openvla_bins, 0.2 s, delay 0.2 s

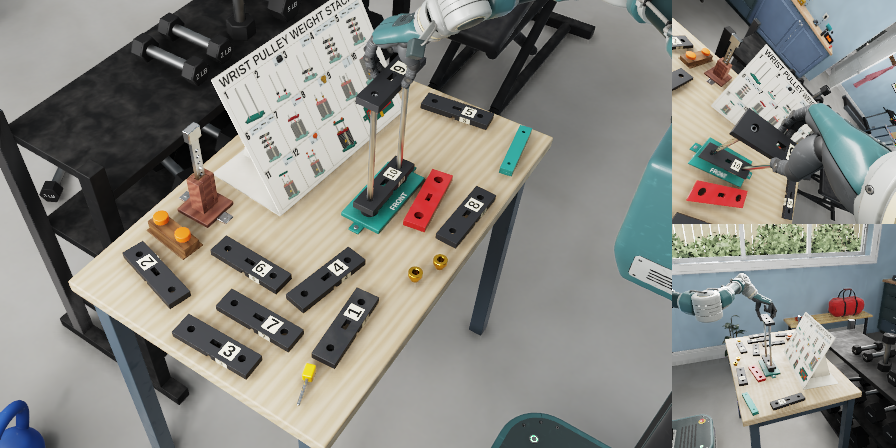R 96 -256 1301, 2 57 82, -83 -45 33, 40, tips 15 19 124, 24 74 125, 6 74 125, -10 43 56, -22 41 51. Base. Camera 1108, 0 -67 -75

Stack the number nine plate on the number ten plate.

128 137 138 132 130 127 67 128 128 128 128 128 128 128 128 128 128 128 128 128 128 128 128 128 128
